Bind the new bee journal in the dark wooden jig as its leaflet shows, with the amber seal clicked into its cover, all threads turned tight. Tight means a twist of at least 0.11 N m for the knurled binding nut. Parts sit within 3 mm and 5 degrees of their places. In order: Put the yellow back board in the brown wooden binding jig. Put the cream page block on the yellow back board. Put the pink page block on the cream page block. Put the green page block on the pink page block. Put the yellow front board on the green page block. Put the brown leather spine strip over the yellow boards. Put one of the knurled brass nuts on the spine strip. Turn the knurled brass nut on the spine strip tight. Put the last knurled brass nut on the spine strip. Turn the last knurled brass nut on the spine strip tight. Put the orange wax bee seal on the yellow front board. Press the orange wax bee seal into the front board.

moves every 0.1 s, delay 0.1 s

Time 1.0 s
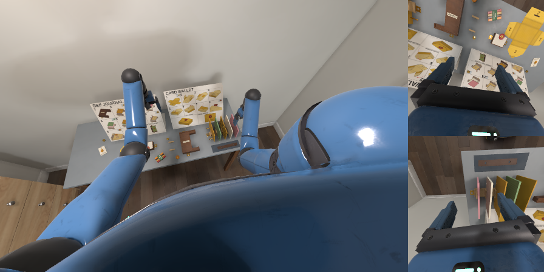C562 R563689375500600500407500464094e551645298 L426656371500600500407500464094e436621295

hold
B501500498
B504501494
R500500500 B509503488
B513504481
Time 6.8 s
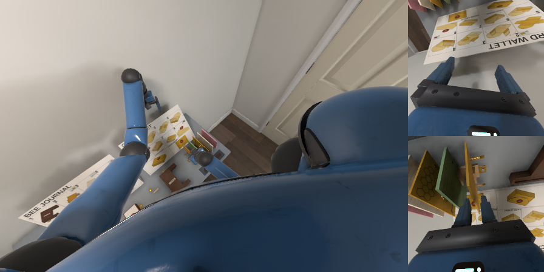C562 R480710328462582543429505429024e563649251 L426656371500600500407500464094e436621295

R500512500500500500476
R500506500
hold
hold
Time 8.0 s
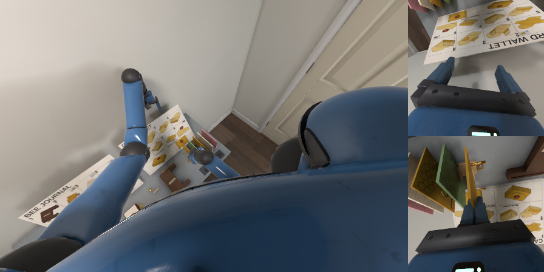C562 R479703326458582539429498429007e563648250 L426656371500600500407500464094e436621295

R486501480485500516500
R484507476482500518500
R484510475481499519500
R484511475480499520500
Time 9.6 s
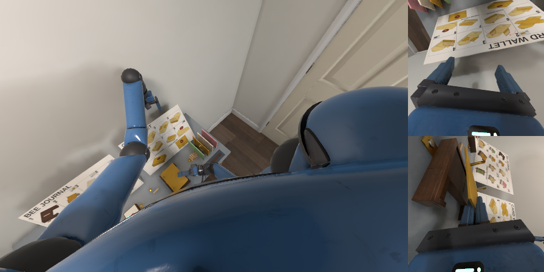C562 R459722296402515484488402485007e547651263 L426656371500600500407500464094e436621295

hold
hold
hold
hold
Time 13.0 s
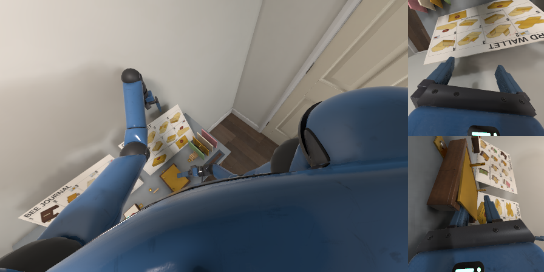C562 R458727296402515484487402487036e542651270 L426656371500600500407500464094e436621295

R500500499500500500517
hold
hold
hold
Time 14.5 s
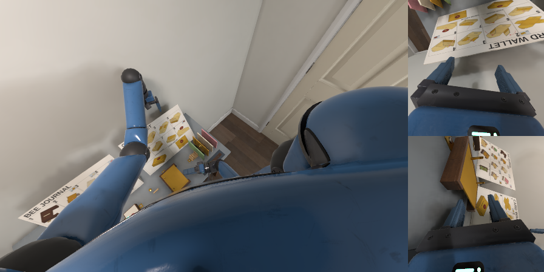C562 R471723302403518484484403484053e547651260 L426656371500600500407500464094e436621295

R519471506511500490500
R522469507513500487500
R524470510516500485500
R525473518519500482500
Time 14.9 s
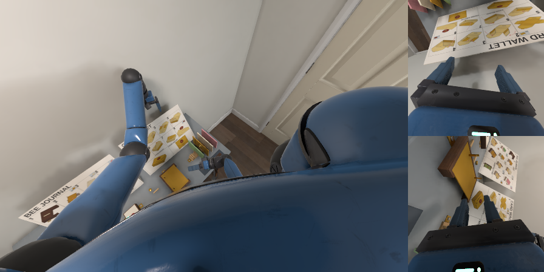C562 R479712305407535488470409471029e550649246 L426656371500600500407500464094e436621295

R525477526521500480500
R524482535522500479500
R522489543522500479500
R520495551522500479500
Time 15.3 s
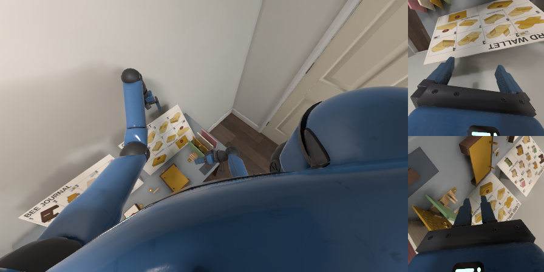C562 R492701318425566506443440444024e551647238 L426656371500600500407500464094e436621295

R518499554521500479500
R516501552520500481500
R514502547518500483500
R512503538515500485500
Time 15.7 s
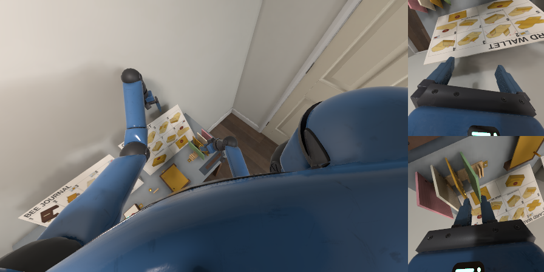C562 R501701340447580529430478432024e550649246 L426656371500600500407500464094e436621295

R508505529511499489500
R505507519507499493500
R503507511505500496500
R501504504
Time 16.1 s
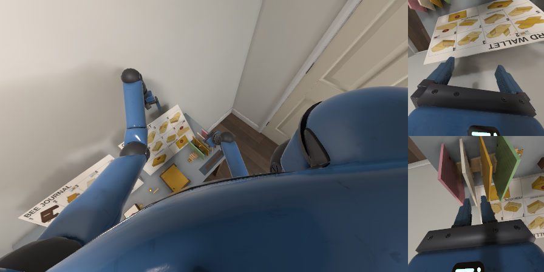C562 R504703351459582540429499429024e550650251 L426656371500600500407500464094e436621295

R500502501501500499500
hold
hold
R500512500
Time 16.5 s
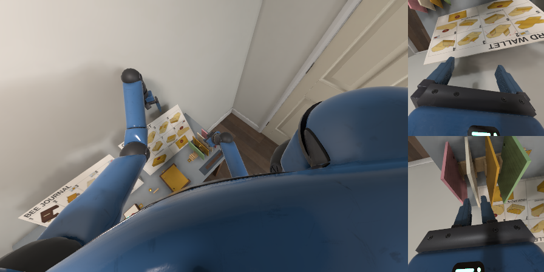C562 R504704352460582541429501430024e550650251 L426656371500600500407500464094e436621295

R500525500
R500526500
R500520500
R500511499
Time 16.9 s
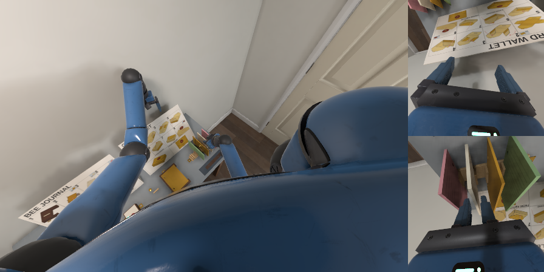C562 R504713352460582541429501430024e549650252 L426656371500600500407500464094e436621295

hold
hold
R501499500499500500476
hold
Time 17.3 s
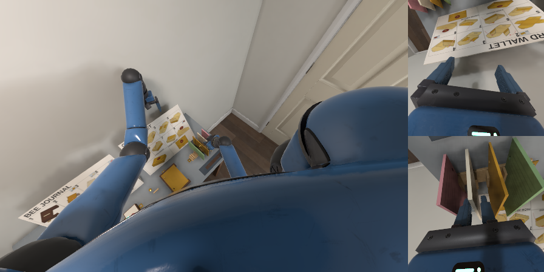C562 R504715352460582541429501429024e549650253 L426656371500600500407500464094e436621295

R500500500500500500500
hold
hold
hold
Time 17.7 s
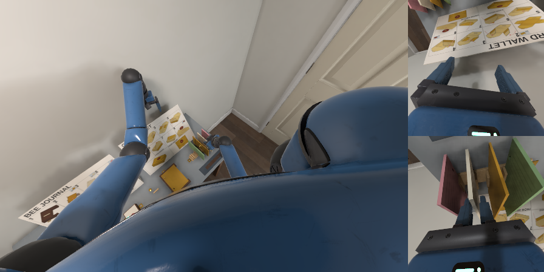C562 R504715352460582541429500429010e549650252 L426656371500600500407500464094e436621295

R500497499
R500484500
R500470500
R500461500498500502500
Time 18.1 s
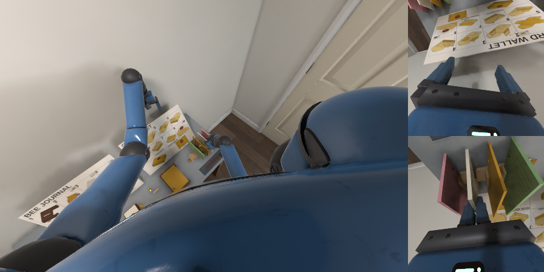C562 R504710352460582541429500429009e549650251 L426656371500600500407500464094e436621295

R499458499496500504500
R498455499494500507500
R497451499491500510500
R496450498488500511500
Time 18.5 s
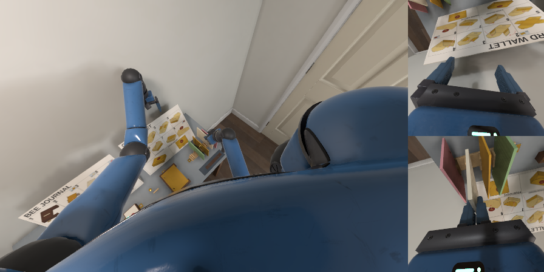C562 R504691351453581535429489430009e548651254 L426656371500600500407500464094e436621295

R496452496487500512500
R493461493487499513500
R490472488487499513500
R486485483487500513500
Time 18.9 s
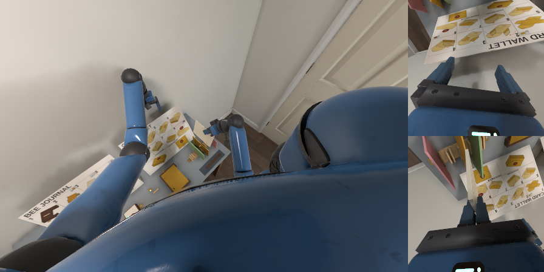C562 R502674349441578521433467434009e546651260 L426656371500600500407500464094e436621295

R482498478488500513500
R478511473488500513500
R475521469488500513500
R474527467487500512500
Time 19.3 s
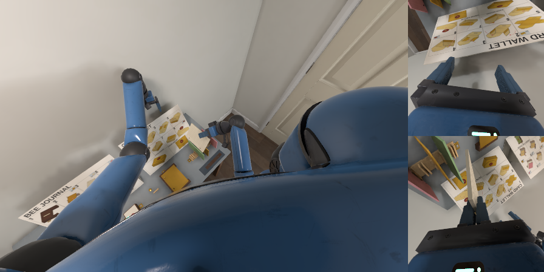C562 R493674338425566506443440444009e547651255 L426656371500600500407500464094e436621295

R474530467487500512500
R474531467488500513500
R474530466488500513500
R474530466488501512500
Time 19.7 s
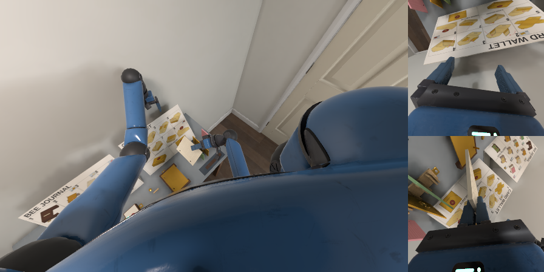C562 R482685326415552496455423455009e549650250 L426656371500600500407500464094e436621295

R474531467487501512500
R475530467487500513500
R475529468488500513500
R477528470489500511500
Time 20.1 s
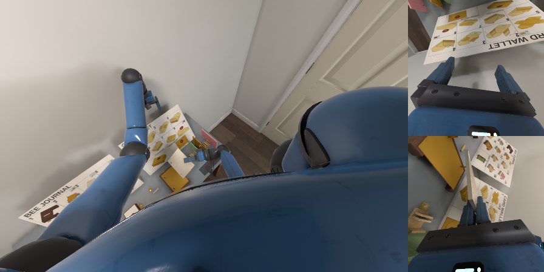C562 R469700309406530487474407474009e553650250 L426656371500600500407500464094e436621295

R480526474491500509500
R484523479493500507500
R488520484494500506500
R492516489496500504500
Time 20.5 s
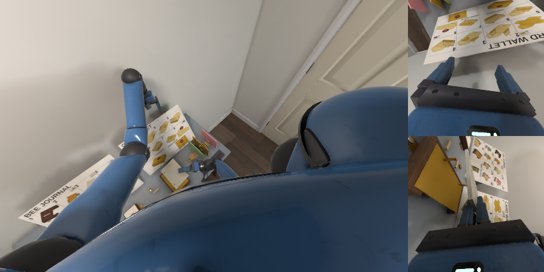C562 R460711298402516485486402487009e551651257 L426656371500600500407500464094e436621295

R495512494498499503500
R497507497
R499503499499500500500
R500501500
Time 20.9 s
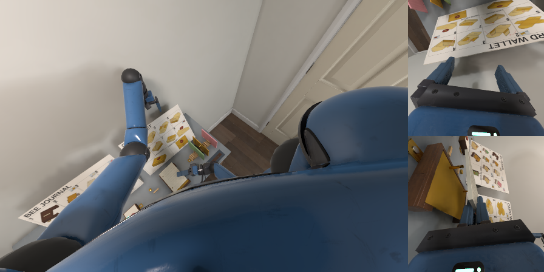C562 R458716296402511484490401490009e549651261 L426656371500600500407500464094e436621295

R501500500500500500500
hold
R500500499
hold
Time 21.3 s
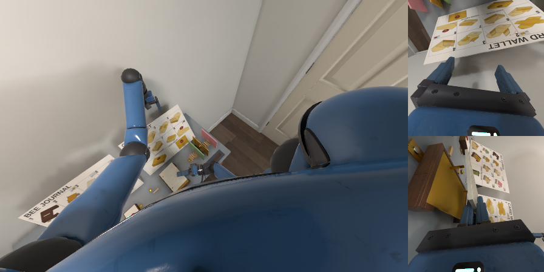C562 R459716296402511484490401491009e549651261 L426656371500600500407500464094e436621295

hold
hold
R500501500
R501502500
R501503500
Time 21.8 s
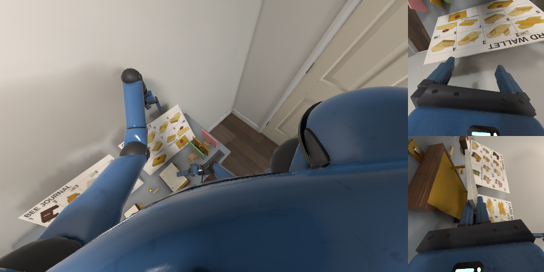C562 R459717296402511484490401491009e548651262 L426656371500600500407500464094e436621295

R500503500501499500500
R500504500
R500506500500500500500
R500507500
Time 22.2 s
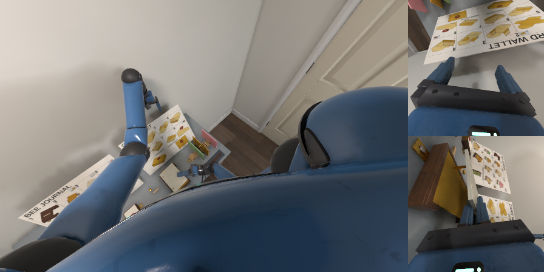C562 R459719296402511483490401490009e547651264 L426656371500600500407500464094e436621295

R500508499
R500511500501500499500
R500512500
R500508500
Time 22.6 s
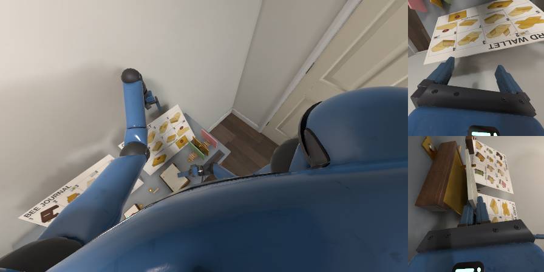C562 R459724296402512483489401489009e544651268 L426656371500600500407500464094e436621295

R500503500
hold
hold
hold
R500500500500500500510
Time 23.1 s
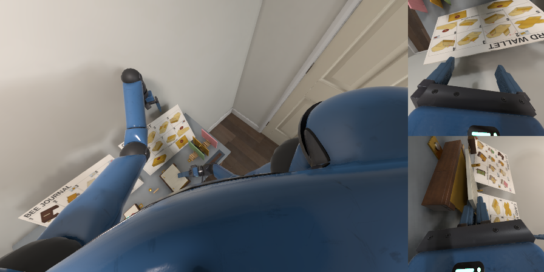C562 R459725296402513483489401489009e543651269 L426656371500600500407500464094e436621295

R500500500500500500506
hold
hold
R504500502
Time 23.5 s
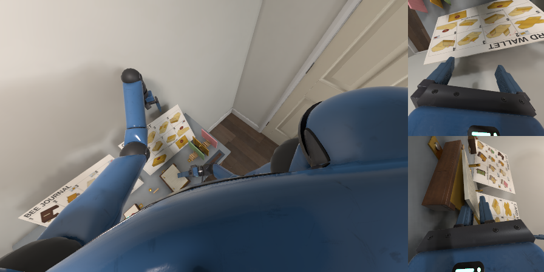C562 R459725296402513483489401489019e543651269 L426656371500600500407500464094e436621295

R511500506
R517500508
R518499509
R518495510501500499500
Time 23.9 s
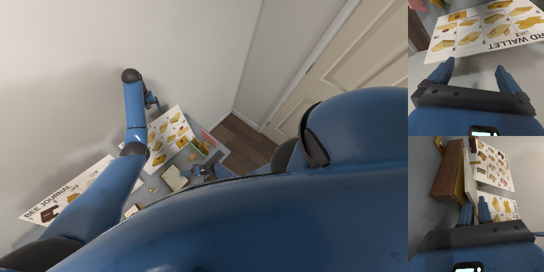C562 R464725299402513483489401489015e544651269 L426656371500600500407500464094e436621295

R519488510502500498500
R520480508504500496509
R519473507507500494500
R518468506509500492500
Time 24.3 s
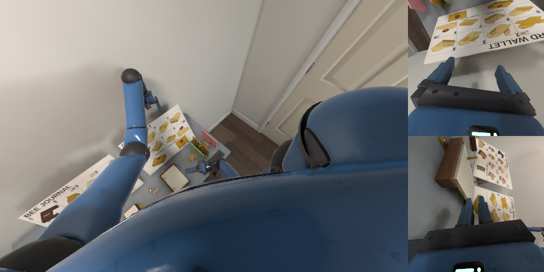C562 R473718303403518484484403484015e549651256 L426656371500600500407500464094e436621295

R520465506511500489500
R522464508514500487500
R524466512516500485500
R525469517518500483500
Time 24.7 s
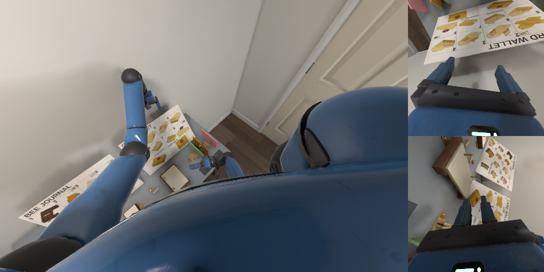C562 R481705306407536488469410470024e550648243 L426656371500600500407500464094e436621295

R525476525519500483500
R524484533518500483500
R523494541518500482500
R522502548519500482500
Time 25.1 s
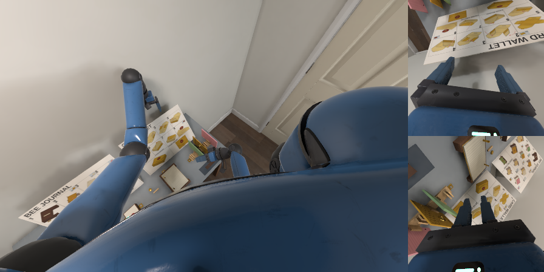C562 R494694318422563504445436446024e549647238 L426656371500600500407500464094e436621295

R522506553519499482500
R521509555519500482500
R520510553518500482500
R518509548516500484500
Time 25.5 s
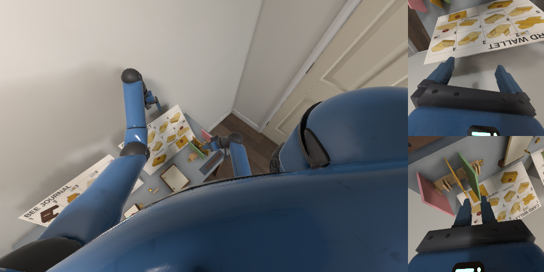C562 R504697341442578524432470433024e547650249 L426656371500600500407500464094e436621295

R515509540514500487500
R512509532511500489500
R508510522508500492500
R504510514505500495500
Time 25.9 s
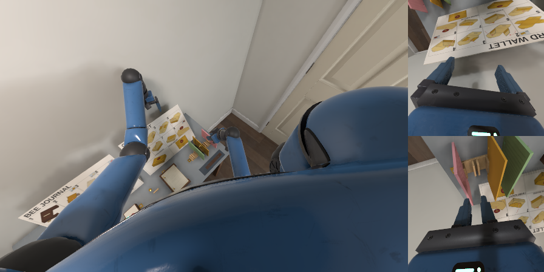C562 R511701357457582538429496430024e547651256 L426656371500600500407500464094e436621295

R501507506
R500502502501500499500
hold
hold
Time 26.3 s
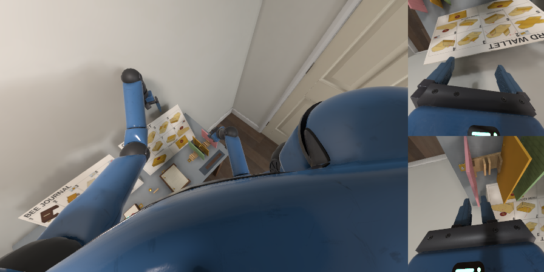C562 R512704360460582541429501429024e547651257 L426656371500600500407500464094e436621295

R500509501501499500500
R501519501
R502520501501500500500
R502518501
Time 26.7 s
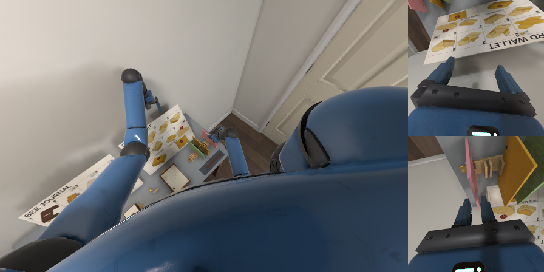C562 R512709360460582541430501429024e547651257 L426656371500600500407500464094e436621295

R501515501
R500511500500500499476
R500506499
hold
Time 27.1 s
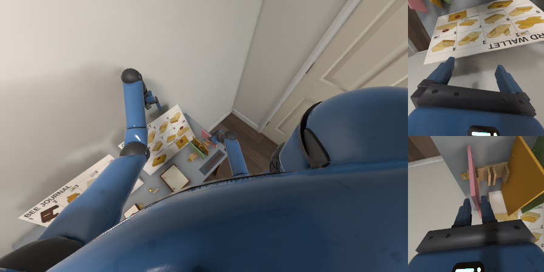C562 R512715360460582542430502429024e546651258 L426656371500600500407500464094e436621295

hold
hold
hold
R500497501
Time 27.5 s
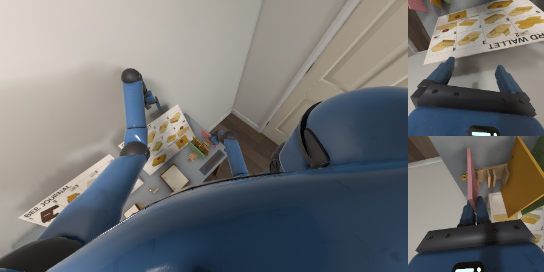C562 R512715360460582541430502429009e547651258 L426656371500600500407500464094e436621295

R500484501
R500469500
R498462496499500502500
R494459492496500505500
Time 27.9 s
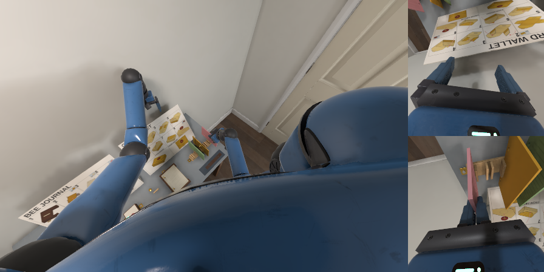C562 R512704359459582541430500429009e547651256 L426656371500600500407500464094e436621295

R489457486492500508500
R484455481489500511500
R481456477487500513500
R480458476486500514500
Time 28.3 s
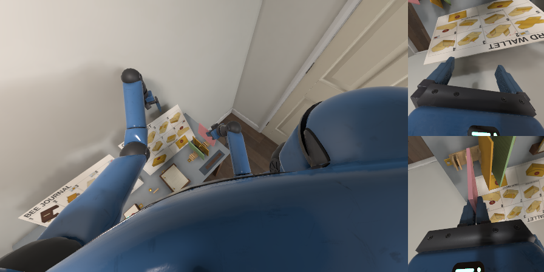C562 R506687353449580531430483430009e547651256 L426656371500600500407500464094e436621295

R478466474486499514500
R477477472486499514500
R476491470486500514500
R475502469486500514500
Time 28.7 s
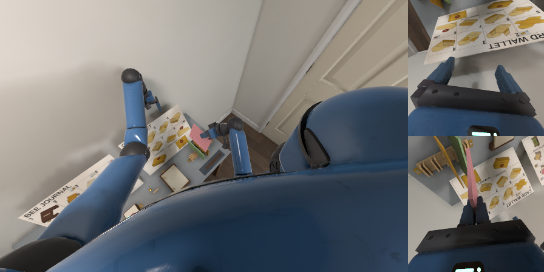C562 R495675340431572513438452438009e547651255 L426656371500600500407500464094e436621295

R473515468486499515500
R473525467485499515500
R473530465485500514500
R473532466486500514500
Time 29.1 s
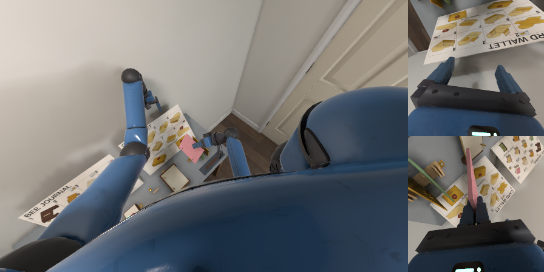C562 R485682328419558500450430449009e549650250 L426656371500600500407500464094e436621295

R473532466486500514500
R474532466486500514500
R474532466486500513500
R475532467486500513500
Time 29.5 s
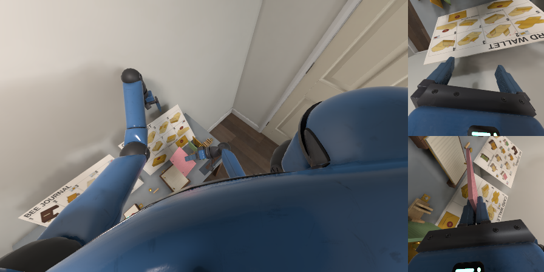C562 R472697313408538489467412466009e552649247 L426656371500600500407500464094e436621295

R477530470487500512500
R479528474489501511500
R483525479491500509500
R488521483493500507500
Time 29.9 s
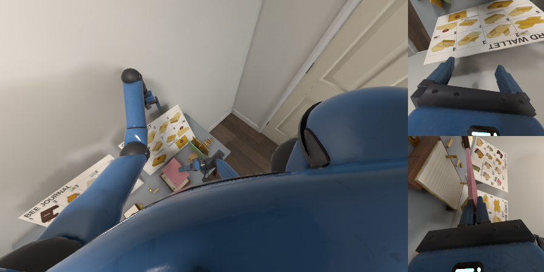C562 R462709300403519484484403483009e553650253 L426656371500600500407500464094e436621295

R492517489495500505500
R495514493497500503500
R497508496
hold
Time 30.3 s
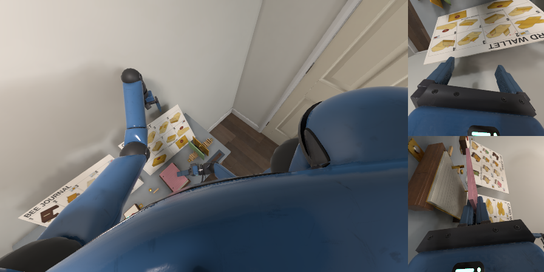C562 R459716296402511483491401490009e549651261 L426656371500600500407500464094e436621295

hold
R501500500
hold
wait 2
R499500500
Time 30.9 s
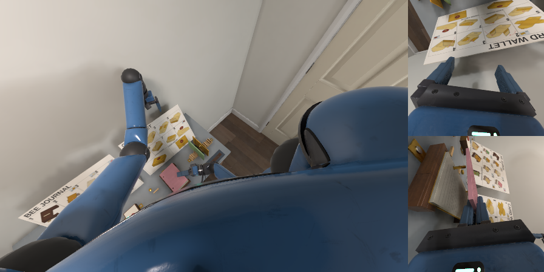C562 R459717296402511483490401490009e548651262 L426656371500600500407500464094e436621295

R499501500
R499502500
hold
R500502500499499500500
